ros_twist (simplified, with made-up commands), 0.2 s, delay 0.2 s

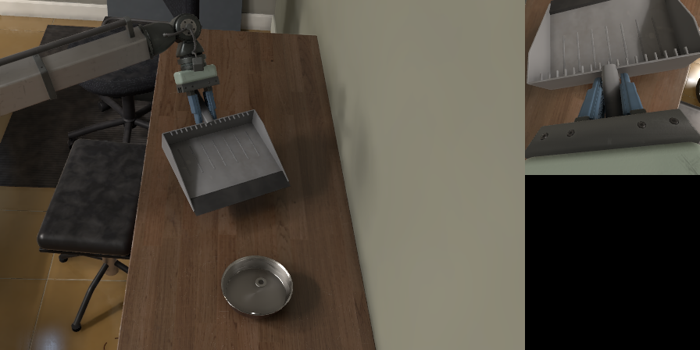R 821 447 129, 36 -47 -80, -80 -59 -2, 26. Camera 1071 -709 1093, -6 72 -70, 98 16 9

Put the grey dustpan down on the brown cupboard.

twist: {linear: {x: -0.038, y: 0.084, z: -0.149}, angular: {x: -0.15, y: -0.11, z: 0.08}}
gripper: {position: 0.000}
